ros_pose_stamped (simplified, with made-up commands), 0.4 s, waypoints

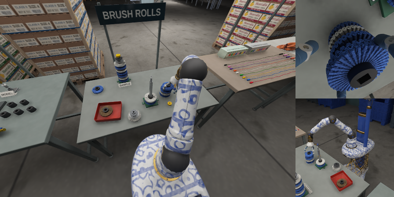R 567 -246 107, 27 14 -95, 84 44 31, 103, tips 0 -54 148, 57 25 147, -58 26 147. Base. Head -17 50. Camera 14 129 723, 61 -18 -77, -29 -96 0
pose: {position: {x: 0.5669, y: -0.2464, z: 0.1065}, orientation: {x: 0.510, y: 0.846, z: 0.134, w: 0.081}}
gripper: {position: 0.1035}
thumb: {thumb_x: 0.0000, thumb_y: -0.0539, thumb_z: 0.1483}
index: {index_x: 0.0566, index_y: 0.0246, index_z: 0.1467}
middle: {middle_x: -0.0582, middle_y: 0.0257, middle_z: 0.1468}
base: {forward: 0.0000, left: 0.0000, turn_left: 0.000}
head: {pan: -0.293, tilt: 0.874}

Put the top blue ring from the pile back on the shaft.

pose: {position: {x: 0.5655, y: -0.2409, z: 0.2694}, orientation: {x: 0.499, y: 0.850, z: 0.144, w: 0.086}}
gripper: {position: 0.0888}
thumb: {thumb_x: 0.0000, thumb_y: -0.0544, thumb_z: 0.1486}
index: {index_x: 0.0358, index_y: 0.0204, index_z: 0.1472}
middle: {middle_x: -0.0373, middle_y: 0.0214, middle_z: 0.1474}
base: {forward: -0.0001, left: 0.0002, turn_left: 0.000}
head: {pan: -0.291, tilt: 0.873}
